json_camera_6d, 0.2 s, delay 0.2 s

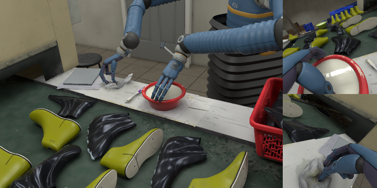R -156 -64 1524, -2 98 20, -99 -4 12, 27, tips 16 20 145, 23 61 142, 6 63 142, -9 32 69. L 81 -15 1297, -33 78 54, 34 -44 83, 116, tips 15 50 122, 23 -135 125, 6 -135 125, -11 -136 120. Camera 1452, -7 -87 -49
{"right": {"position": [-0.156, -0.064, 1.524], "rotation": [-0.124, 0.193, -0.973, -0.992, -0.041, 0.119], "gripper": 0.027, "thumb": [0.016, 0.020, 0.145], "index": [0.023, 0.061, 0.142], "middle": [0.006, 0.063, 0.142], "ring": [-0.009, 0.032, 0.069]}, "left": {"position": [0.081, -0.015, 1.297], "rotation": [-0.883, -0.454, 0.116, 0.335, -0.438, 0.834], "gripper": 0.116, "thumb": [0.015, 0.050, 0.122], "index": [0.023, -0.135, 0.125], "middle": [0.006, -0.135, 0.125], "ring": [-0.011, -0.136, 0.120]}}

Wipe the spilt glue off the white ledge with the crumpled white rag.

{"right": {"position": [-0.184, -0.032, 1.476], "rotation": [-0.124, 0.199, -0.972, -0.992, -0.038, 0.119], "gripper": 0.026, "thumb": [0.015, 0.022, 0.145], "index": [0.023, 0.061, 0.142], "middle": [0.006, 0.063, 0.142], "ring": [-0.009, 0.032, 0.069]}, "left": {"position": [0.081, -0.009, 1.299], "rotation": [-0.881, -0.458, 0.118, 0.337, -0.434, 0.835], "gripper": 0.116, "thumb": [0.013, 0.045, 0.126], "index": [0.023, -0.135, 0.125], "middle": [0.005, -0.134, 0.125], "ring": [-0.012, -0.133, 0.123]}}
